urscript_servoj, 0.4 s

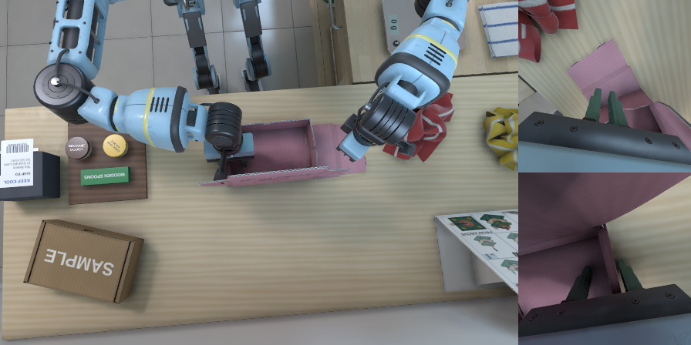R joints 126 20 -94 93 -97 85 -99, 558 -58 16, 22 -1 -97, -12 -99 -2, 47. L joints 137 37 -97 82 -75 93 -96, 579 222 93, -2 -4 -100, 62 -78 2, 14. Torso joints 363. Base. Camera 694 -33 860, -12 4 -99, 21 98 2
servoj([2.2004, 0.3542, -1.6339, 1.6288, -1.6958, 1.4839, -1.7326]) # right
rq_move(146) # right
servoj([2.3825, 0.6388, -1.6988, 1.4290, -1.3095, 1.6284, -1.6840]) # left
rq_move(223) # left
set_torso([0.363])
set_base([0.000, 0.000, 0.0000])

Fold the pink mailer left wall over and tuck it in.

servoj([2.1872, 0.3465, -1.6479, 1.6254, -1.7001, 1.4809, -1.7322]) # right
rq_move(145) # right
servoj([2.3731, 0.7016, -1.7056, 1.4020, -1.3465, 1.6438, -2.2358]) # left
rq_move(234) # left
set_base([0.000, 0.000, 0.0005])
